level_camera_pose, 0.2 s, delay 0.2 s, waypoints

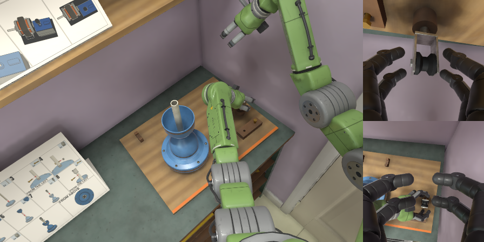R 100 545 705, -43 82 39, 68 0 73, 23, tips 18 -19 131, 18 19 131, -18 19 130, -18 -19 130. L 144 830 663, 44 75 49, -75 0 66, 54, tips 18 35 147, 18 -35 147, -18 -35 147, -18 35 147. Base. Camera 1786, -10 82 57, 99 12 0
R525636426457582539568500573023t500500500i500500500m500500500r500500500 L536707416544575549425500566054t500500500i500500500m500500500r500500500 B500500500

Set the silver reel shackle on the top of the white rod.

R525636426457582539567499574022 L538712418544575550425500566054i500501500
